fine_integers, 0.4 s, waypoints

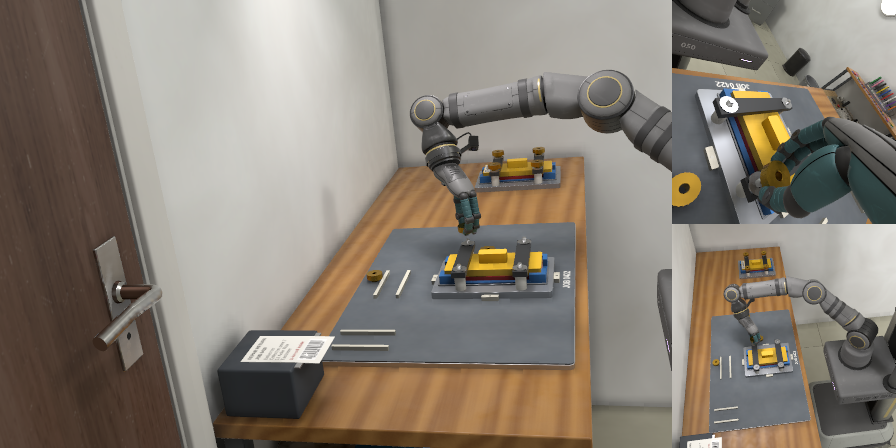R 498 -75 852, 0 -1 -100, -47 88 -1, 22, tips 13 21 104, 20 56 105, 6 57 105. Base. Camera 285 1287 1338, 30 -90 -31, -95 -27 -14
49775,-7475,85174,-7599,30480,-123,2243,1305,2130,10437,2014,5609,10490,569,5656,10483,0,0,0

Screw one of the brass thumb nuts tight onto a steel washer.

49658,-7375,85102,-7717,30463,-95,749,1405,3031,10236,1914,5210,10390,468,5156,10384,-9,-8,-1
